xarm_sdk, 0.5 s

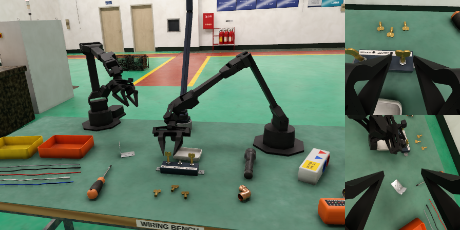R 306 -108 1069, 29 58 -76, 95 -5 32, 66. L 384 86 914, 77 16 -62, 17 -98 -4, 38. Camera 1225 464 1391, -87 -37 -33, -37 93 -5
right.set_servo_cartesian([306.3, -107.7, 1069.1, 157.2, -34.3, 100.1])
right.set_gripper_position(850)
left.set_servo_cartesian([384.1, 86.1, 914.0, -175.9, -51.3, 6.6])
left.set_gripper_position(490)

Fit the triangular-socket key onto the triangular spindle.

right.set_servo_cartesian([306.2, -107.7, 1069.1, 157.2, -34.2, 100.2])
left.set_servo_cartesian([372.5, 84.3, 958.5, -178.4, -52.1, 7.8])
